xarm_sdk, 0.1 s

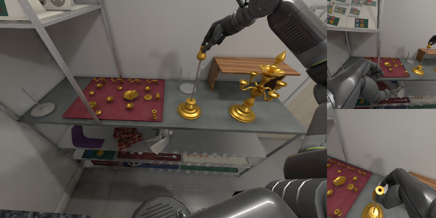R 532 -350 379, 17 42 -89, 95 -32 3, 7, tips 16 31 124, 16 61 125, 6 45 63, -10 43 56, -22 41 51. L 302 318 365, 8 -70 -71, -98 10 -20, 40, tips 15 -20 124, 21 -74 125, 4 -74 125, -12 -75 122, -27 -77 109. Base. Head -18 45. Camera 77 -25 566, 66 -22 -72, -31 -95 1
right.set_servo_cartesian([531.6, -349.8, 379.3, 177.8, -27.2, 72.6])
right.set_gripper_position(64)
right.move_thumb(16.1, 30.8, 124.3)
right.move_index(16.2, 61.2, 125.5)
right.move_middle(6.4, 44.8, 62.6)
right.move_ring(-10.1, 43.2, 55.8)
right.move_little(-21.6, 41.3, 50.9)
left.set_servo_cartesian([301.7, 318.5, 365.0, -164.6, -42.2, -106.1])
left.set_gripper_position(350)
left.move_thumb(15.2, -19.7, 124.0)
left.move_index(21.0, -74.3, 125.1)
left.move_middle(4.1, -74.2, 125.0)
left.move_ring(-12.4, -74.9, 121.6)
left.move_little(-27.5, -76.7, 108.9)
base.move(0.0, 0.0, 0.0)
head.move(-17.9, 44.9)

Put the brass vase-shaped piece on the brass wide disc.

right.set_servo_cartesian([532.2, -350.1, 374.5, 177.4, -27.3, 72.8])
right.set_gripper_position(0)
right.move_thumb(18.0, 45.9, 119.5)
right.move_index(18.2, 46.8, 120.4)
right.move_middle(6.3, 44.3, 62.8)
right.move_ring(-10.4, 42.7, 56.0)
right.move_little(-21.2, 41.3, 50.9)
left.set_gripper_position(351)
left.move_thumb(15.3, -19.5, 124.1)
left.move_index(21.0, -74.4, 125.1)
left.move_middle(4.1, -74.3, 125.1)
left.move_ring(-12.4, -74.6, 121.6)
left.move_little(-27.4, -77.3, 108.9)
